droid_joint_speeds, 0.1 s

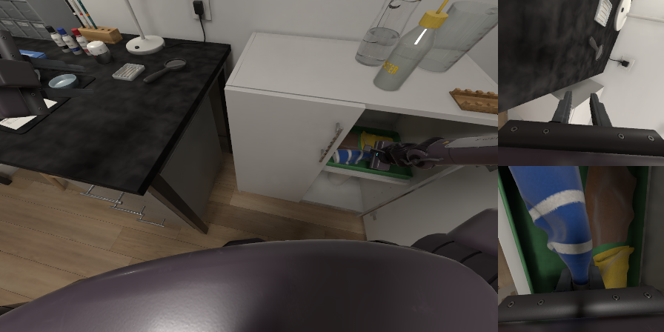R joints -56 115 -5 85 1 -2 42, 502 -589 31, 56 -15 -82, 77 -28 57, 18. L joints 92 96 -51 131 -63 13 36, 470 282 458, 76 -38 -53, 57 0 82, 29. Torso joints 391. Base. Camera 122 -9 639, 54 -6 -84, -11 -99 0

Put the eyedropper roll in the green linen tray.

[-0.06, 0.10, 0.05, -0.07, -0.19, 0.20, 0.10, 0.85, 0.00, 0.00, 0.00, 0.00, 0.00, 0.00, 0.00, 0.74, -0.001, 0.000, 0.000, 0.00]
